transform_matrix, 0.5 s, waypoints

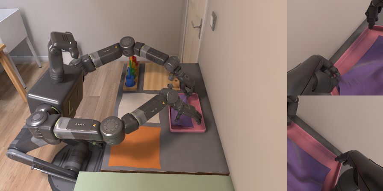R 738 10 65, 3 0 -100, 99 13 3, 96, tips 16 -10 124, 21 102 126, 4 106 126, -13 104 122, -28 102 103. L 741 219 65, 1 0 -100, -98 18 -1, 0, tips 17 -48 122, 23 -58 126, 4 -50 123, -10 -43 56, -22 -41 51. Base. Camera 633 -726 891, -12 73 -67, 99 14 -4
right matrix: -0.132 0.991 0.028 0.738 0.991 0.132 0.002 0.010 -0.002 0.028 -1.000 0.065; gripper: 0.096; thumb: 0.016 -0.010 0.124; index: 0.021 0.102 0.126; middle: 0.004 0.106 0.126; ring: -0.013 0.104 0.122; little: -0.028 0.102 0.103
left matrix: -0.185 -0.983 0.011 0.741 -0.983 0.185 0.001 0.219 -0.003 -0.011 -1.000 0.065; gripper: 0.000; thumb: 0.017 -0.048 0.122; index: 0.023 -0.058 0.126; middle: 0.004 -0.050 0.123; ring: -0.010 -0.043 0.056; little: -0.022 -0.041 0.051
base: 0.000 0.000 0.000

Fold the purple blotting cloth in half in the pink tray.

right matrix: -0.149 0.989 0.022 0.741 0.989 0.149 0.009 0.016 0.005 0.023 -1.000 0.061; gripper: 0.083; thumb: 0.015 -0.002 0.125; index: 0.021 0.100 0.126; middle: 0.004 0.098 0.126; ring: -0.013 0.096 0.122; little: -0.028 0.099 0.105
left matrix: -0.184 -0.983 -0.005 0.741 -0.983 0.184 0.001 0.219 0.000 0.005 -1.000 0.064; thumb: 0.020 -0.070 0.109; index: 0.021 -0.041 0.119; middle: 0.005 -0.042 0.118
